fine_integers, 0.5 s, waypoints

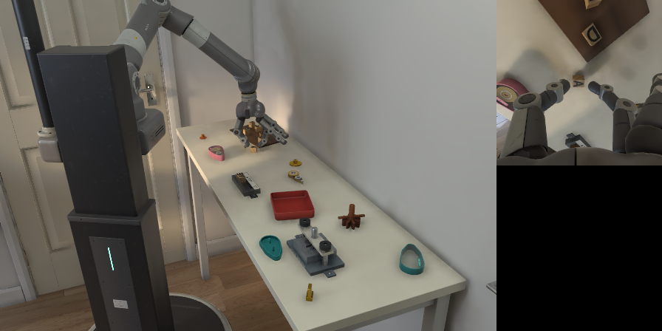R 484 -320 43, 0 -5 -100, -1 -100 5, 33, tips 0 -29 176, 30 125 157, 0 27 178, -30 125 157. Base. Camera -1171 -641 749, 88 19 -43, 18 -98 -5
48436,-31999,4339,30892,-167,-12,3315,0,-2936,17605,3034,12457,15677,0,2709,17839,-3034,12484,15688,0,0,0

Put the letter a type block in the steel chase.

48433,-32000,3325,30877,-153,8,3345,0,-2951,17600,3034,12465,15668,0,2720,17834,-3034,12490,15713,-11,0,-4
